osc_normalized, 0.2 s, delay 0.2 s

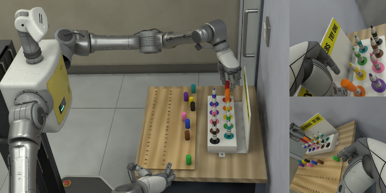R 522 -346 176, -27 91 -32, 93 16 -34, 104, tips 9 -10 133, 25 112 135, 6 113 135, -11 113 131. L 794 106 165, 1 -2 -100, -58 82 -2, 20, tips 14 -25 134, 16 -75 136, 7 -47 79, -10 -43 71. Base. Camera 708 -1314 1269, -14 77 -63, 99 10 -10

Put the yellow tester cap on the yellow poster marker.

[-0.002, 0.004, 0.002, 0.000, 0.000, 0.000, -1.00, 0.000, 0.000, 0.000, 0.000, 0.000, 0.000, 0.000, 0.000, 0.000, 0.000, 0.000, 0.000, -0.186, 0.076, 0.008, 0.010, 0.006, 0.216, 0.64, 0.000, 0.000, 0.000, 0.000, 0.000, 0.000, 0.000, 0.000, 0.000, 0.000, 0.000, 0.000, 0.000, 0.000, 0.000]
